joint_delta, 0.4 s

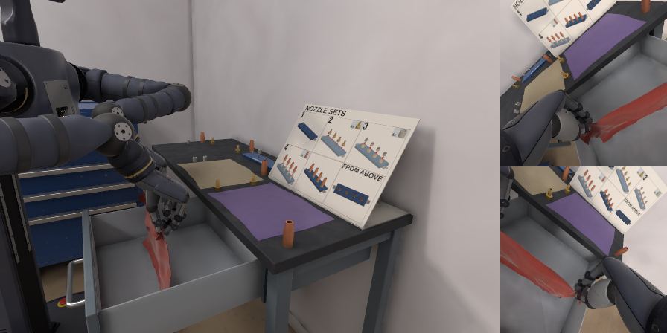R joints 33 80 -44 133 61 -61 32, 407 -281 843, -10 -4 -99, 92 37 -11, 0, tips 16 37 125, 24 48 125, 8 49 126, -10 43 56, -22 41 51. L joints 84 -3 -99 117 61 -109 140, 340 -69 841, -10 -4 -99, -92 -37 11, 0, tips 13 -39 125, 24 -49 125, 7 -53 126, -10 -43 56, -22 -42 51. Torso joints 615. Base. Camera 496 -831 1147, 15 94 -30, 99 -14 3

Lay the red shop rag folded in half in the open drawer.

R487449481461448511497501t502524490i496489495m497489494r500500500l501499500 L478513467482453520484500t504476491i497508496m498512494r500500500l500500500 T498 B500500500
